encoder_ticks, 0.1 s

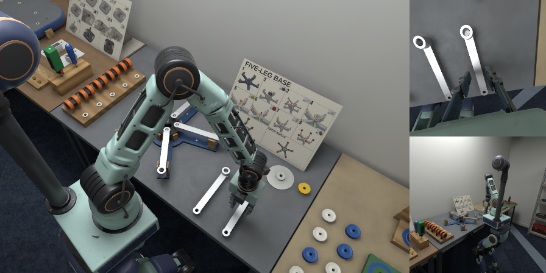R joints 4 33 -34 124 35 32 -77, 361 -215 71, 0 0 -100, 23 -97 0, 42. Torso joints 331. Base. Camera -66 -431 1091, 43 41 -80, 73 -68 4
2091,2426,1659,3459,2448,2417,1167,42,331,0,0,2048

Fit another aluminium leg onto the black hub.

2104,2444,1677,3454,2463,2403,1158,42,331,0,0,2048
